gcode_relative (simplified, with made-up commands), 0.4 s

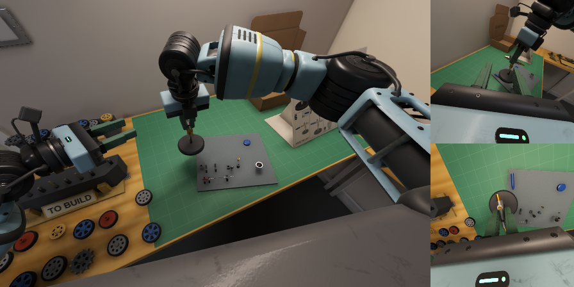R 540 -7 1001, 17 4 -98, 19 -98 -1, 13. L 496 145 1057, 59 -79 -20, -80 -60 0, 44. Base. Head -11 50. Camera 172 -15 1344, 62 -13 -77, -20 -98 0

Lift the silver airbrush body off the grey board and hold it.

T1 G91 G1 X-2.3 Y13.1 Z4.4 A-0.4 B-1.2 C9.4 S0.0
T2 G91 G1 X19.7 Y-63.0 Z-58.0 A0.5 B0.5 C-10.6 S43.9
